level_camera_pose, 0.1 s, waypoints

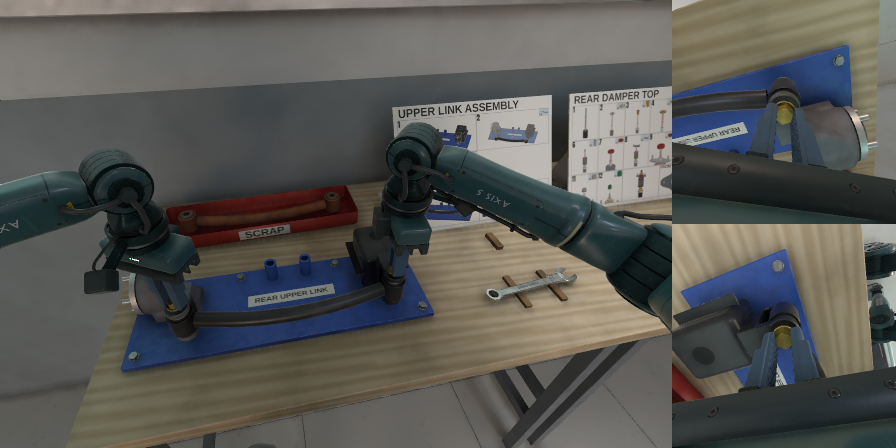R 103 406 395, 0 100 0, 10 0 -100, 16. L -250 407 323, -1 100 0, -96 -1 29, 16. Base. Head -11 39. Camera 536, 0 63 78, 100 0 0
R526602349500600500510500400016 L438602331499600500404499529016 B500500500 E500500

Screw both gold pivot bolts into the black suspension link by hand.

R526602349500600500510500401000 L438601331499600499404499528000 E501500
